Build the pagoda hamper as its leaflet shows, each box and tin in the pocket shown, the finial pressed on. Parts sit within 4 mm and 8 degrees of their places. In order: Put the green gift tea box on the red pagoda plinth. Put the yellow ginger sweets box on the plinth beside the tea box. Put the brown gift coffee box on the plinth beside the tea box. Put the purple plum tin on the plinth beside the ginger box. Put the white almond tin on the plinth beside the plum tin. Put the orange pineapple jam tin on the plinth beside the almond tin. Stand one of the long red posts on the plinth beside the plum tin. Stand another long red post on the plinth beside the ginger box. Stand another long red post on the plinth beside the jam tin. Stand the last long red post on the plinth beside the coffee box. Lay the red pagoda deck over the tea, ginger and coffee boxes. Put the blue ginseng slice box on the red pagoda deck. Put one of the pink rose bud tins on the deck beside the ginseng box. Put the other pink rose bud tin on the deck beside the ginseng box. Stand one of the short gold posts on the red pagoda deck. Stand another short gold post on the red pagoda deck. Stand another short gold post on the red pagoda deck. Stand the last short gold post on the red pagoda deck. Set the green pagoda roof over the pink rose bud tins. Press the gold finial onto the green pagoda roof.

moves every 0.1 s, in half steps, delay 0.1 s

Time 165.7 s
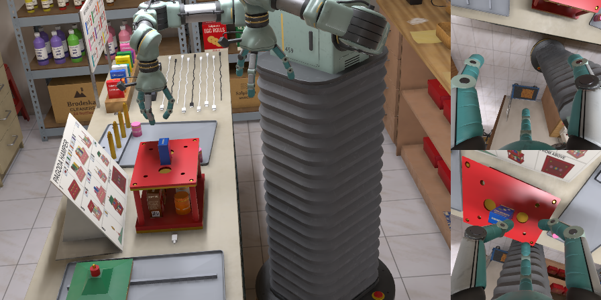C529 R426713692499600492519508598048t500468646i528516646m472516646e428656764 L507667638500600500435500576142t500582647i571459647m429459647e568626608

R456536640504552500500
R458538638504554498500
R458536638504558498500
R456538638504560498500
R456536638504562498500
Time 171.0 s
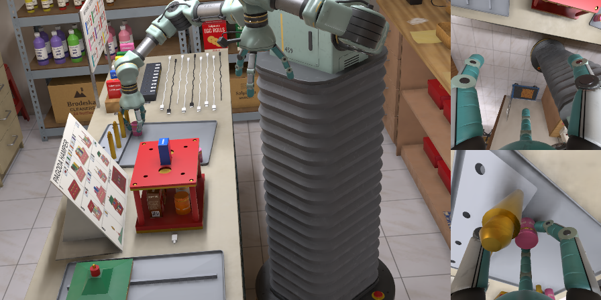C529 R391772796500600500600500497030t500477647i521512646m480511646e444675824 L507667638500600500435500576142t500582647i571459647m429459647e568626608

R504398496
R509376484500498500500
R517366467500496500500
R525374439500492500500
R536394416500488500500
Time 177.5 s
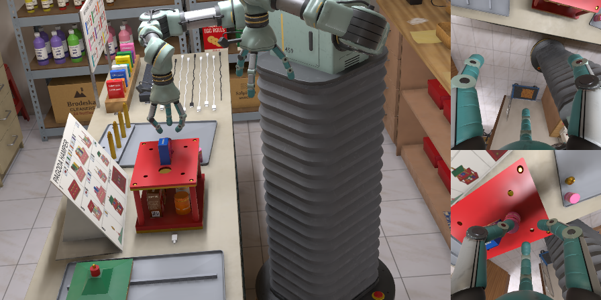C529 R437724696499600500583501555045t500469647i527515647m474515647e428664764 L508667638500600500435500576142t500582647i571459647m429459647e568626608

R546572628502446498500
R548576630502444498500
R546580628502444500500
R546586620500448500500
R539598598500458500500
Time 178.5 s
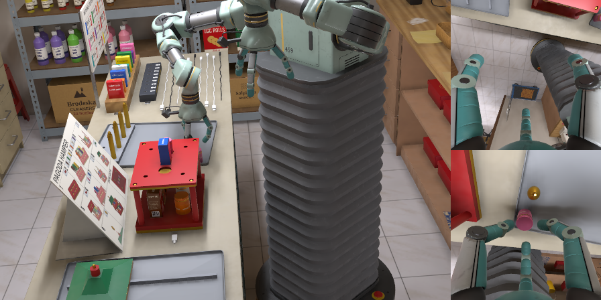C529 R451762737500600501537499593045t500469647i527515647m474515647e434680800 L507667638500600500435500576142t500582647i571459647m429459647e568626608

R504500500
hold
hold
hold
hold
R502498498
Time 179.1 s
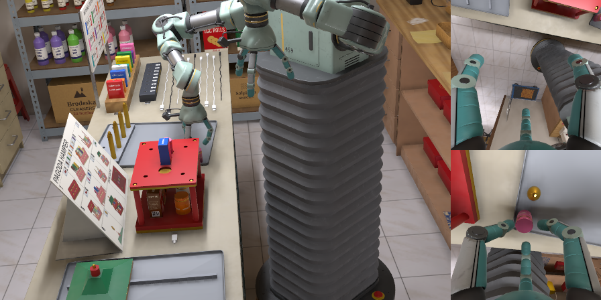C529 R452763737500600501537500593045t500469647i527515647m474515647e434681800 L507667638500600500435500576142t500582647i571459647m429459647e568626608

R502496496
hold
hold
hold
R502514498498500500500
R502530498
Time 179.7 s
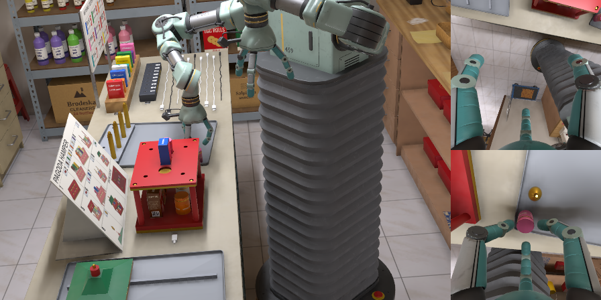C529 R451763736500600501537500593045t500469647i527515647m474515647e434681800 L507667638500600500435500576142t500582647i571459647m429459647e568626608

R502544498
R502542500
R502536500
R504526500
R504514500
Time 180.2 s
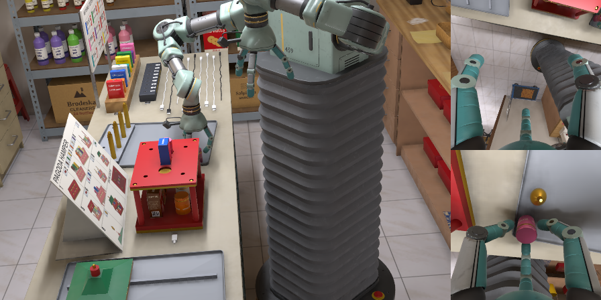C529 R451771736500600500537500593045t500469647i527515647m474515647e435686799 L507667638500600500435500576142t500582647i571459647m429459647e568626608

hold
hold
hold
Rt500506500i495497500m505497500
hold
Rt500506500i495497500
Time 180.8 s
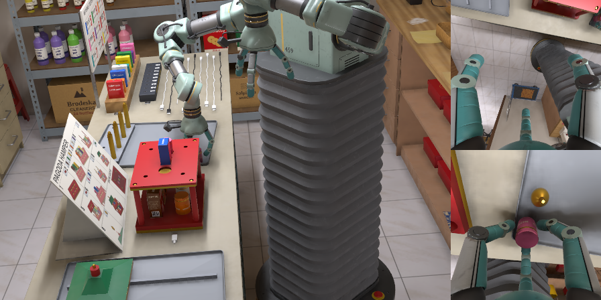C529 R452773735500600500537500593040t500472647i525514647m476514647e435687798 L507667638500600500435500576142t500582647i571459647m429459647e568626608

Rt500506500i495497500m505497500
Rt500506500i495497500m505497500
Rt500502499i498499499m502499499
Rt500505497i492496496m507496496
Rt500510495i487493493m512493493
Rt500512495i485491493m514491493
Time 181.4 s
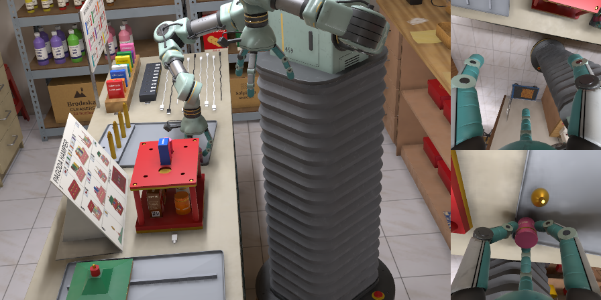C529 R452773735500600500537500593032t500477647i521512647m479512647e435687798 L507667638500600500435500576142t500582647i571459647m429459647e568626608

hold
R502488500m513492494
R502470500
R502442498i487492494
R500416496
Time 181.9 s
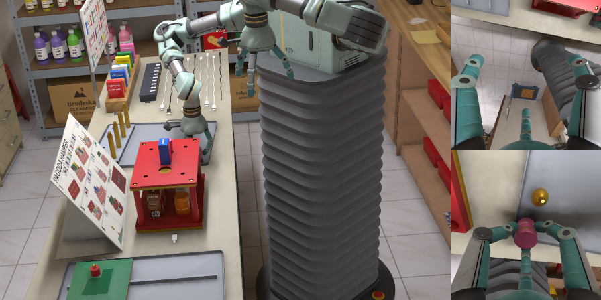C529 R451771735500600500537500593030t500477647i520512646m480512646e435686798 L507667638500600500435500576142t500582647i571459647m429459647e568626608

R499390484e484442495
R495372470500496500500
R490366446500492500500
R485370427502488498500
R480384405502486498500
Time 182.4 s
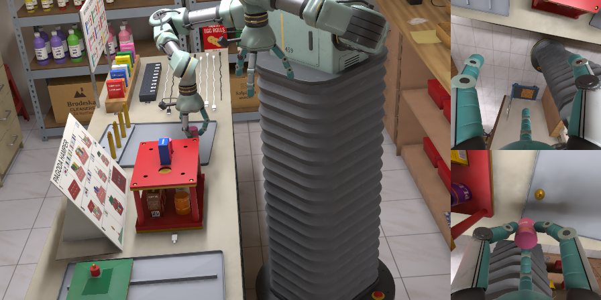C529 R450748730499600499535501594030t500477647i520512646m480512646e432674797 L507667638500600500435500576142t500582647i571459647m429459647e568626608

R477398389502484500500
R474410379500484500500
R474414375500482500500
R474418375500482500500
R474418375500480502500
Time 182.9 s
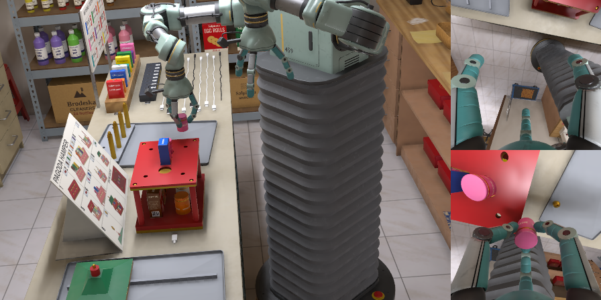C529 R444725706501600500524500597030t500477647i520512646m480512646e427662774 L507667638500600500435500576142t500582647i571459647m429459647e568626608

R472420375500482502500
R472420373498482500500
R472432375498484500500i487491493m514493494
R474452381498486500500
R477492399500490502500
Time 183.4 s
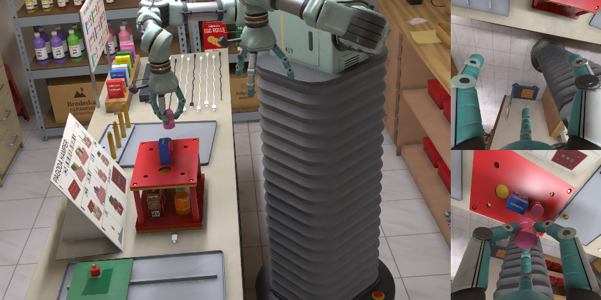C529 R437707677501600500509500600030t500477647i520512646m480512646e432649747 L507667638500600500435500576142t500582647i571459647m429459647e568626608

R482536419498494502500
R488578447498496502500
R493606472
R496608492
R498588500
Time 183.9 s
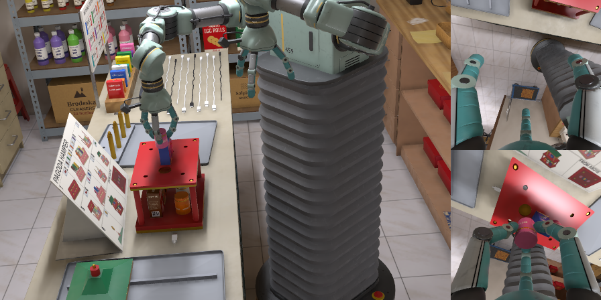C529 R433716659500600500504500600030t500477647i521511646m480512646e438654730 L508667637500600500435500576142t500582647i571459647m429459647e568626608

R500558504
R502532504
R504516504
R502508502
R502506502i487491494m512492494
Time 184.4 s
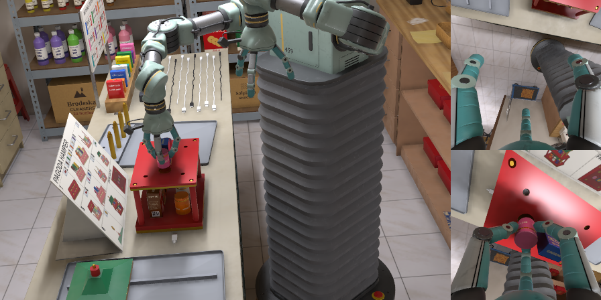C529 R433730658500600500504500600030t500477647i521511646m480512646e438663729 L507667638500600500435500576142t500582647i571459647m429459647e568626608

hold
hold
hold
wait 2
R500496506
hold
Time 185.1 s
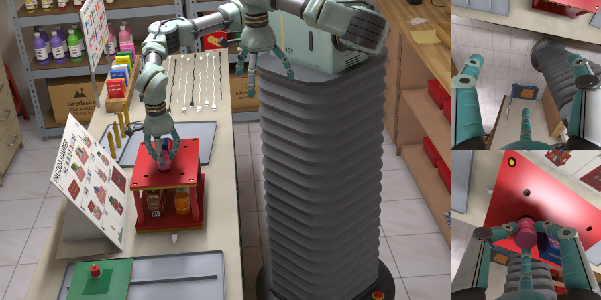C529 R433731658500600500504500600030t500477647i521511646m480512646e438663729 L507667638500600500435500576142t500582647i571459647m429459647e568626608

R500496506
hold
hold
R500500502
R500504502500498500500
R500506502
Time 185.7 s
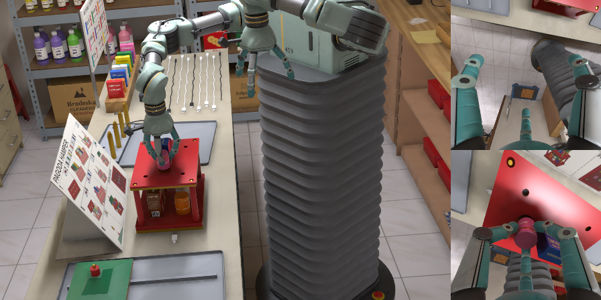C529 R433731659500600500504500600030t500477647i521511646m480512646e438663729 L507667638500600500435500576142t500582647i571459647m429459647e568626608

R502506502
R502508502
R502510504
R502512504
R502512504
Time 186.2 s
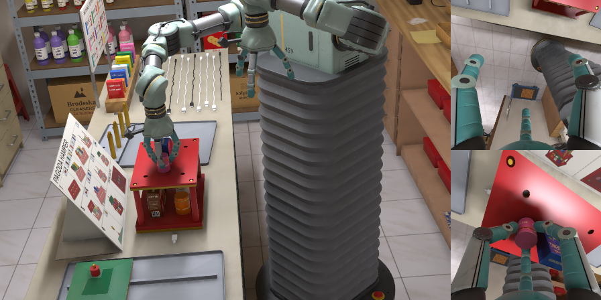C529 R433734659500600500503500600030t500477647i521511646m480512646e438665729 L507667638500600500435500576142t500582647i571459647m429459647e568626608

hold
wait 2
Rt500509496i490494495m509494496
Rt500503499i497498499m503498499
R500494502t500499500i501500500m499500500
R502492502t500498500i502501500m498501500
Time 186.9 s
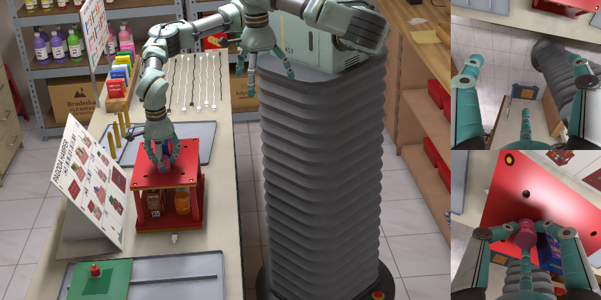C529 R433736659500600500503500600031t500477647i521512646m480512646e438666729 L507667638500600500435500576142t500582647i571459647m429459647e568626608

R502492504t500497500i503501500m497502500
R502488504t500496500i503502500m497502500
R500474504t500495500i504502500m496502500
R500454504i503502500
R499420512m498501500
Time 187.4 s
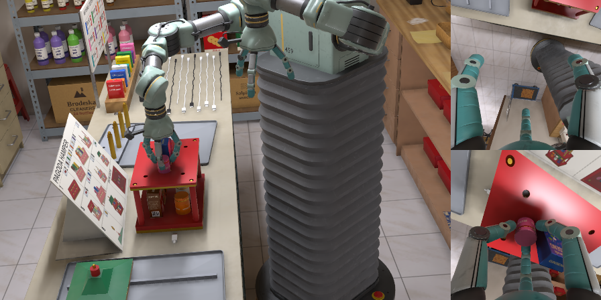C529 R433733659500600500503500600041t500471647i525514647m475514646e438664729 L507667638500600500435500576142t500582647i571459647m429459647e568626608

R495396524t500499500
R486390549500502500500
R479410573500504500500
R467444604500506500500
R458476626500508500500
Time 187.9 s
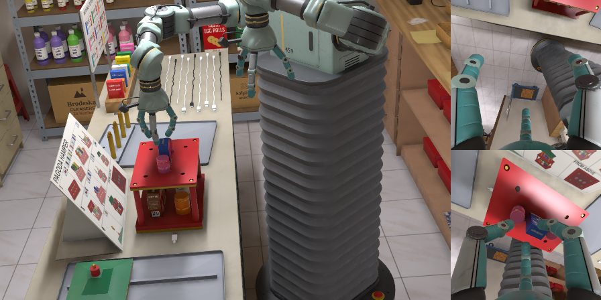C529 R431714665500600500504500600045t500469647i527515647m474515646e435651737 L508667638500600500435500576142t500582647i571459647m429459647e568626608

R453506642502508498500e466510628
R451522646502508498500e472526629
R453530646502510498500e482526633
R453530644500510500500e492520631
R455532644500510500500e500522624
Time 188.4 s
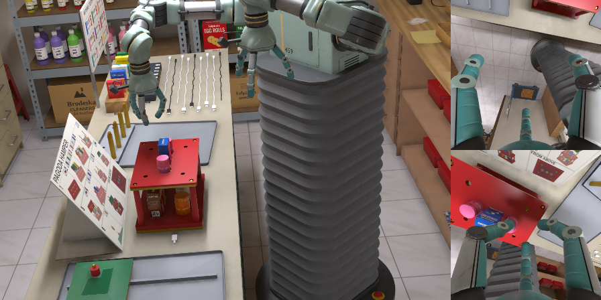C529 R420714696500600500510500599045t500469647i527515647m474515646e428652766 L507667638500600500435500576142t500582647i571459647m429459647e568626608

R455532644502510500500
R455528642502512500500
R455530642500512500500
R455532644500512500500
R453530642500512500500
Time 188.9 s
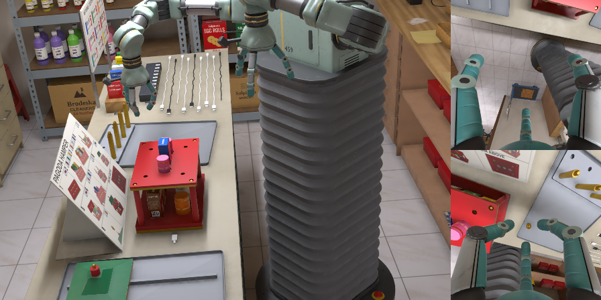C529 R409722728500600500519500598045t500469647i527515647m474515646e430657796 L507667638500600500435500576142t500582647i571459647m429459647e568626607

R453530642502512500500
R455530642502512500500
R455530642502512502500
R455530642500510502500
R455530642500510502500
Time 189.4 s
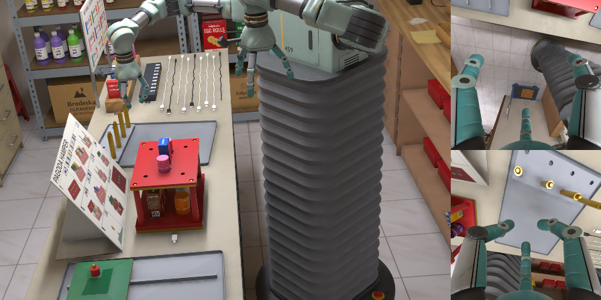C529 R398729761501600500528500596045t500469647i527515647m474515646e439660818 L507667638500600500435500576142t500582647i571459647m429459647e568626607

R455530642500510500500
R455528642500510500500
R456528638502508500500
R462528624502506502500
R469528602
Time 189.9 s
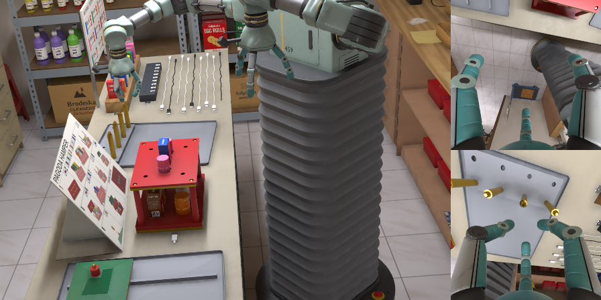C529 R387737793501600500535500594045t500469647i527515647m474515646e446662828 L507667638500600500435500576142t500582647i571459647m429459647e568626607

R479532567500502502500
R490534537
R499524512
R502510502
hold
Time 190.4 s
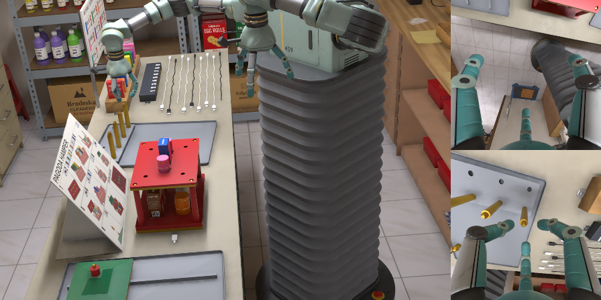C529 R382745808500600500537500593045t500469647i527515647m474515646e446664828 L507667638500600500435500576142t500582647i571459647m429459647e568626607

hold
hold
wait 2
R504496498
R504496496
hold
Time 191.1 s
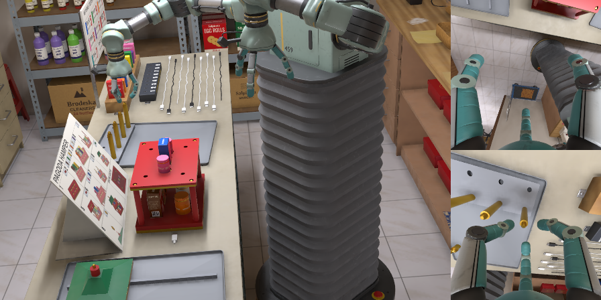C529 R382745808500600500537500593045t500469647i527515647m474515646e446665828 L507667638500600500435500576142t500582647i571459647m429459647e568626607

hold
hold
R504518496t500504500i497499500m502499500
R506542494t500506500i495498500m504498500
R506560494
R504560498t500506500i496497500m504498500
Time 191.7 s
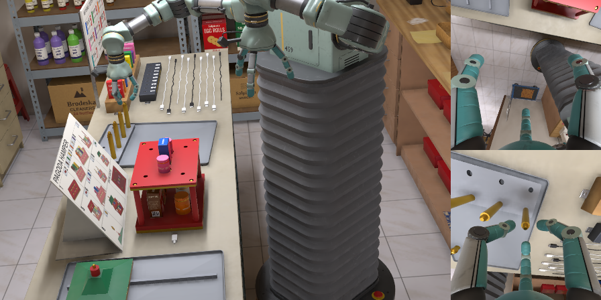C529 R382748807500600500537500593040t500473647i525514647m475514646e446666827 L507667638500600500435500576142t500582647i571459647m429459647e568626607

R502550500t500504500i496497500m504498500
R504538502t500501500i499499500m501500500
R504520500t500504498i494497498m505497498
Rt500501500i499500500m502499500
hold
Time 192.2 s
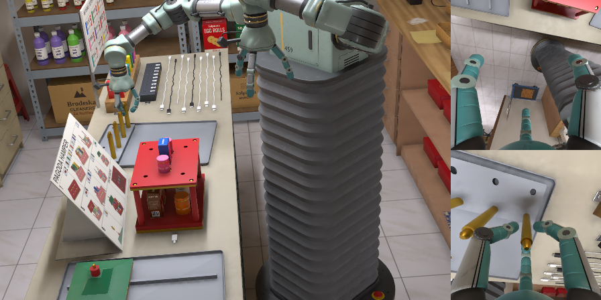C529 R382760807500600500537500593029t500478646i520511646m480512646e444670824 L507667638500600500435500576142t500582647i571459647m429459647e568626607

Rt500498501
Rt500499500
Rt500504500i497498500m503498500
Rt500505500i496497500m504498500
Rt500505500i496497500m504498500
Rt500505500i496497500m504497500
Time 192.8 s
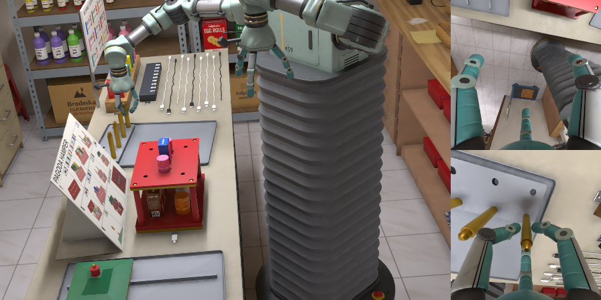C529 R382760807500600500537500593021t500482647i516509647m484510646e444670824 L507667638500600500435500576142t500582647i571459647m429459647e568626607

Rt500505500i495498500m504497500
Rt500505500i495498500m504497500
Rt500503498i496498498m504498498
Rt500508495i489493493m511494493
Rt500514492i482489488m517490488
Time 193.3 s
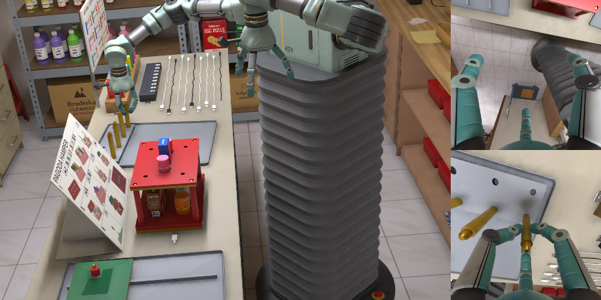C529 R382760807500600500537500593014t500486647i513508647m486508647e444670824 L507667638500600500435500576142t500582647i571459647m429459647e568626607

Rt500515492i481489488m518490488
R504494500m517490489
R504478500m517490490
R506460498t500514493
R509444488
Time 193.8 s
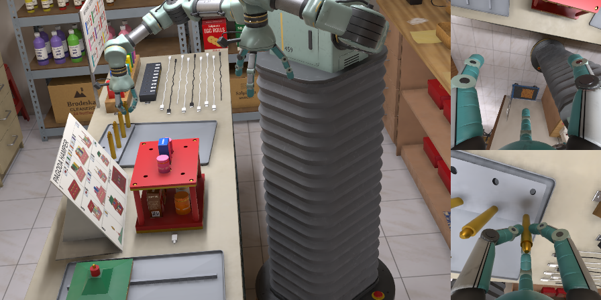C529 R382758807500600500537500593012t500487646i513507646m487507646e444669824 L507667638500600500435500576142t500582647i571459647m429459647e568626607

R521440469
R537442440
R552448414
R563450393
R569448381
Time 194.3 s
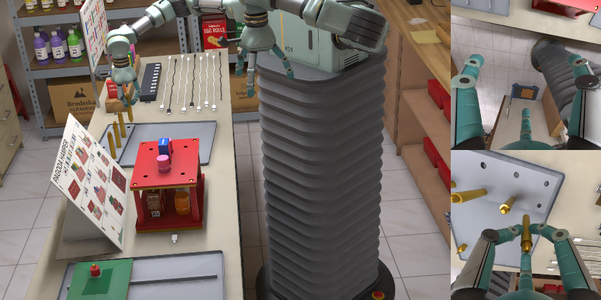C529 R388747796500600500537500593012t500487646i513507646m487507646e447665829 L507667638500600500435500576142t500582647i571459647m429459647e568626607

R572446377e483488483
R574446376e475486471
R574446376500502500500
R574446376
R572446377
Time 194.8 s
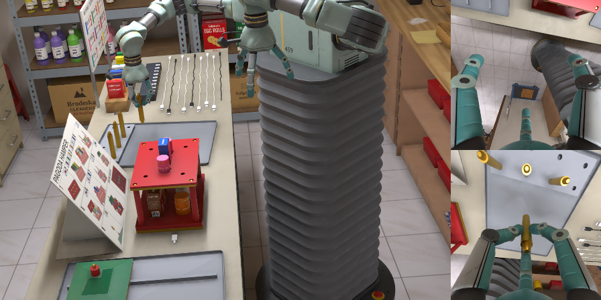C529 R404735768499600500537500593012t500487646i513507646m487507646e444662826 L507667638500600500435500576142t500582647i571459647m429459647e568626608

R572446377
R574448376
R574448376
R572448377e457476396
R572446377
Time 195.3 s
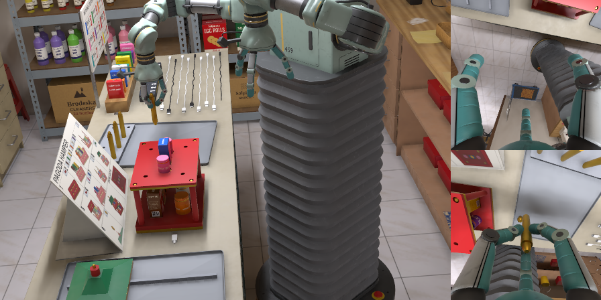C529 R420724740499600500538500593012t500487646i513507646m487507646e436659811 L507667638500600500435500576142t500582647i571459647m429459647e568626608

R574446378
R574446378
R574448378
R572448379
R567452387
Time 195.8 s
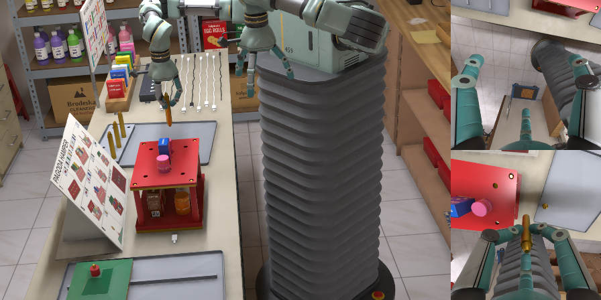C529 R436712711499600500538500593012t500487646i513507646m487507646e428653784 L507667638500600500435500576142t500582647i571459647m429459647e568626608

R560458401
R547478426
R534500450
R517522475
R506532492
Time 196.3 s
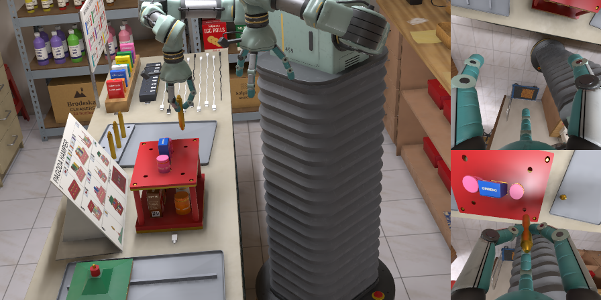C529 R447707693500600501538500593012t500487646i513507646m487507646e429649761 L508667638500600500435500576142t500582647i571459647m429459647e568626608

R500530502
R500520504
R502508502
hold
hold
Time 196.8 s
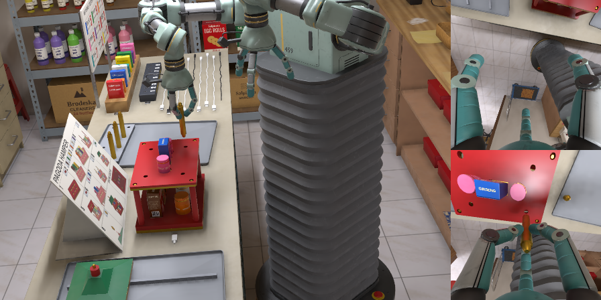C529 R447713692500600500538500593012t500487646i513507646m487507646e428653760 L507667638500600500435500576142t500582647i571459647m429459647e568626608

hold
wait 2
R500498504
R500498506
hold
hold
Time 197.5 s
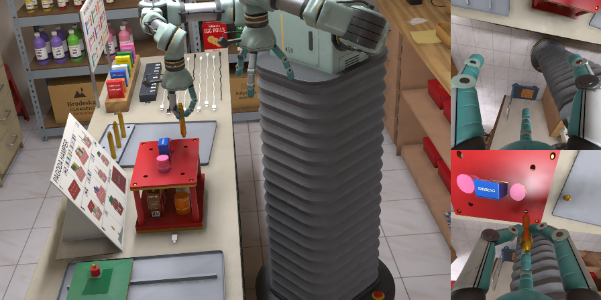C529 R447713692500600500538500593012t500487646i513507646m487507646e428653760 L507667638500600500435500576142t500582647i571459647m429459647e568626608

R502498502
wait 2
R502514502
R504528500
R504540502
R502538500
R502534502
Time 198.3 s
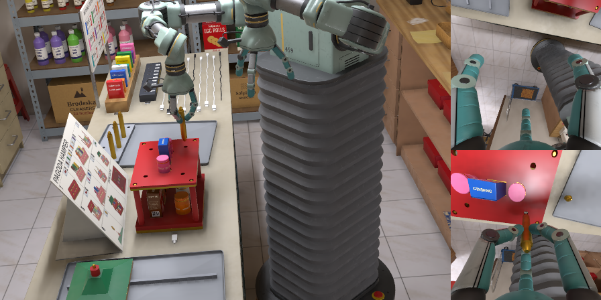C529 R447717692500600500538500593012t500487646i513507646m487507646e428656760 L507667638500600500435500576142t500582647i571459647m429459647e568626608

R502526502
R502520502
R502518502
hold
R502504502
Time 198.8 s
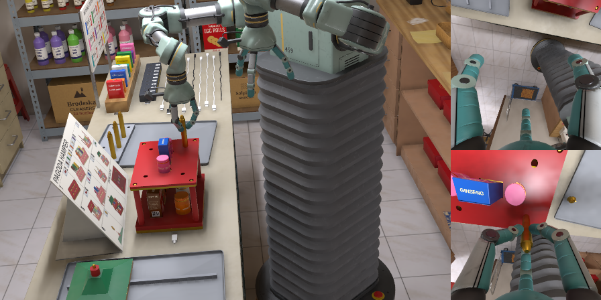C529 R447724692500600500538500593012t500487646i513507646m487507646e428660760 L507667638500600500435500576142t500582647i571459647m429459647e568626608

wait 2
Rt500507497i490494495m509495496
Rt500499500i499500500m501500500
Rt500499500i501501500m499501500
Rt500498500i502501500m498501500
Rt500497500i503502500m497502500
Rt500494500i504503500m495503500
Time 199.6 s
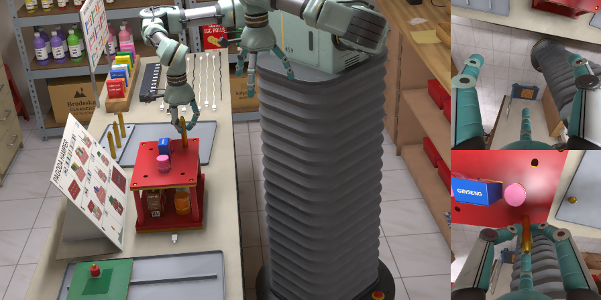C529 R447725692500600500538500593017t500484646i515508647m485509646e428661760 L507667638500600500435500576142t500582647i571459647m429459647e568626608

Rm496502500
Rt500496500
hold
hold
R502486502
R502464502
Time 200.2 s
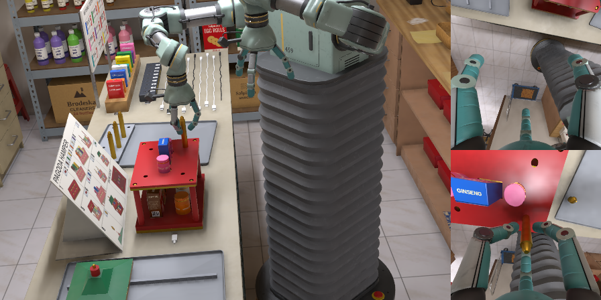C529 R447725692500600500538500593027t500478646i519511647m481511646e428661760 L507667638500600500435500576142t500582647i571459647m429459647e568626608

R500434504
R494404510
R485394525
R472400545
R457430568500502498500
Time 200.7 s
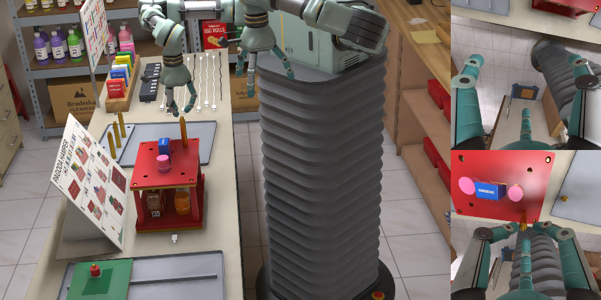C529 R445708695500600500538500593027t500478646i519511647m481511646e428651762 L507667638500600500435500576142t500582647i571459647m429459647e568626608

R440462591
R429496605500504500500
R421520616502506500500
R419536618502508500500
R419542618
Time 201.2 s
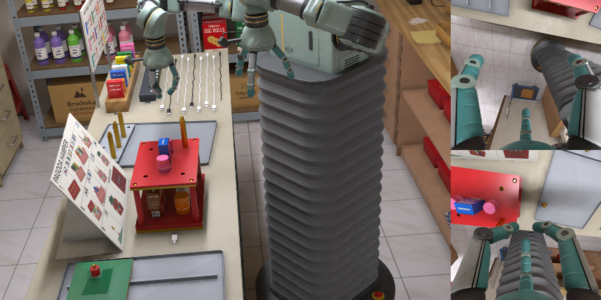C529 R430704716500600500540500592027t500478646i519511647m481511646e429647784 L507667638500600500435500576142t500582647i571459647m429459647e568626608

R419542618500506502500
R421540618500508502500
R421540618500508502500
R421540618500508500500
R421542618500508500500
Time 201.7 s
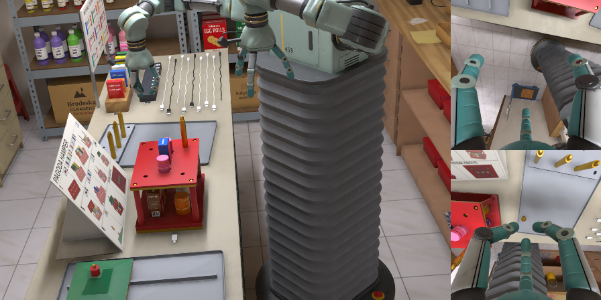C529 R411714743500600500545500589028t500478646i519511647m481511646e435654808 L507667638500600500435500576142t500582647i571459647m429459647e568626608

R421542616502508500500
R421540616502506502500
R421540616502506502500
R421544616500506502500
R425550612500506502500
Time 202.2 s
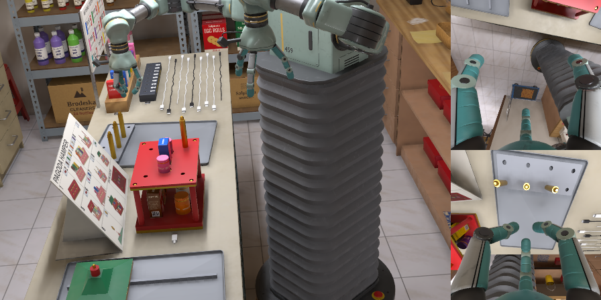C529 R393724770501600500550500587028t500478646i519511647m481511646e441658820 L507667638500600500435500576142t500582647i571459647m429459647e568626608

R436564597500504502500
R453580572
R472584543500502502500
R487572521
R498546506
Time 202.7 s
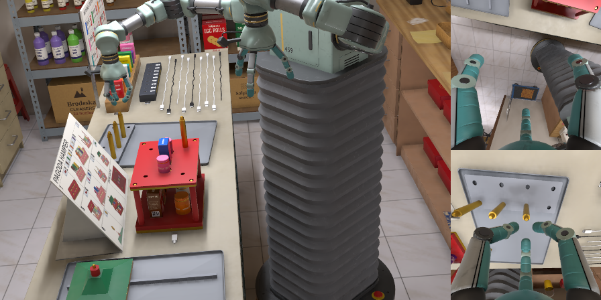C529 R380741787501600500552500585028t500478646i519511647m481511646e441663820 L507667638500600500435500576142t500582647i571459647m429459647e568626608

R502520500
hold
R504496500
hold
hold
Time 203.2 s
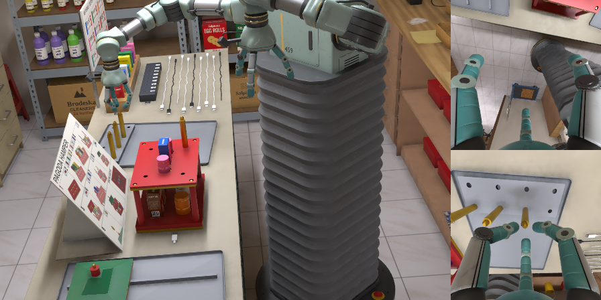C529 R380745788500600500553500585028t500478646i519511647m481511646e440666819 L507667638500600500435500576142t500582647i571459647m429459647e568626608

hold
hold
R504496498
hold
hold
R504496498
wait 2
R504518498
R506542496
